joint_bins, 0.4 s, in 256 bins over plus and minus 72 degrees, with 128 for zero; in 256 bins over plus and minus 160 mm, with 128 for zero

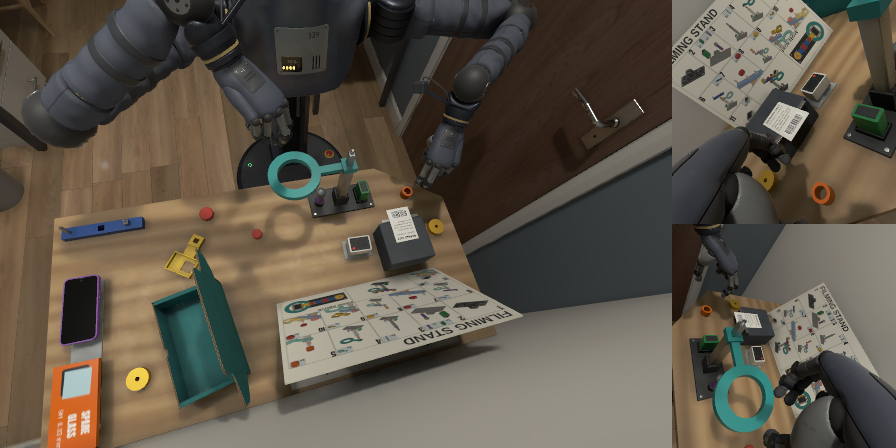R joints 92 44 -44 128 95 -99 39, 376 -118 306, 3 -3 -100, 72 70 0, 33, tips 15 23 124, 24 71 125, 7 71 126, -10 40 66, -22 39 59. L joints 89 84 -83 136 78 -62 29, 414 260 124, -2 0 -100, -89 45 2, 60, tips 15 -9 124, 24 -85 126, 6 -84 126, -10 -40 66, -21 -39 59. Torso joints 575. Base. Camera 750 -140 784, -33 20 -92, 24 96 12

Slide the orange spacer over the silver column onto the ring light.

135 134 131 127 138 126 132 87 128 128 128 128 128 128 128 128 128 128 128 128 128 128 128 114 125 118 127 101 144 139 160 128 128 128 128 128 128 128 128 128 128 128 128 128 128 128 129 128 128 128
